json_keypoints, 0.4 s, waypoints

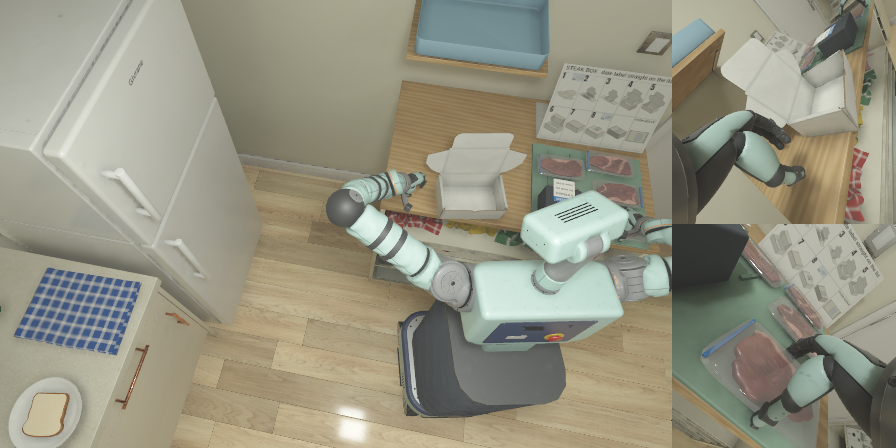R 332 -483 903, 1 -1 -100, 97 -24 1, 81, tips 13 -9 104, 17 94 101, 3 94 103. L 431 229 1016, 11 -13 -99, -63 75 -17, 35, tips 13 -15 104, 18 -63 105, 3 -63 105. Base. Camera -291 491 2250, 44 0 -90, -2 -100 -1
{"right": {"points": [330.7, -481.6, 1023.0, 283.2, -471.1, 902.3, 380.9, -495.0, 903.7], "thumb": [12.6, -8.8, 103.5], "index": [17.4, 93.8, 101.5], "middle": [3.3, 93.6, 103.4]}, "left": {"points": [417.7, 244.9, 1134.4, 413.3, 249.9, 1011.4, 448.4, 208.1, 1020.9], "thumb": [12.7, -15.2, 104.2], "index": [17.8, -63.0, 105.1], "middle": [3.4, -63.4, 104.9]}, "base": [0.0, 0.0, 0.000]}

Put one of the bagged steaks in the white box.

{"right": {"points": [333.4, -476.7, 1117.2, 288.9, -467.0, 996.5, 380.8, -489.5, 997.9], "thumb": [13.6, 14.6, 105.9], "index": [17.5, 79.5, 105.7], "middle": [3.5, 83.6, 105.2]}, "left": {"points": [417.5, 244.7, 1134.6, 413.2, 249.8, 1011.6, 448.2, 208.0, 1021.1], "thumb": [12.7, -14.8, 104.4], "middle": [3.5, -62.6, 104.8]}, "base": [0.0, -0.2, 0.000]}
